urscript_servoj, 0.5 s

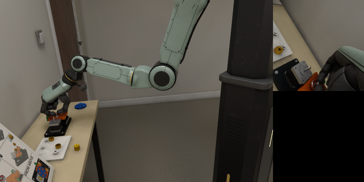R joints -32 12 91 16 -63 -44, 556 357 899, 26 -2 -97, 35 93 7, 0, tips 22 44 127, 25 69 130, 8 53 89, -13 48 80. Torso joints 750. Base. Camera -307 644 1313, 69 -62 -36, -68 -73 -6
servoj([-0.5502, 0.2066, 1.5958, 0.2803, -1.1003, -0.7713])
rq_move(255)
set_thumb([0.022, 0.044, 0.127])
set_index([0.025, 0.069, 0.130])
set_middle([0.008, 0.053, 0.089])
set_ring([-0.013, 0.048, 0.080])
set_torso([0.750])
set_base([0.000, 0.000, 0.0000])

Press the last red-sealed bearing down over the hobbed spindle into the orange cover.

servoj([-0.5498, 0.2032, 1.5746, 0.2817, -1.0825, -0.7793])
set_thumb([0.023, 0.049, 0.126])
set_index([0.025, 0.064, 0.128])
set_middle([0.008, 0.053, 0.085])
set_ring([-0.013, 0.048, 0.076])
set_base([0.000, 0.000, -0.0001])
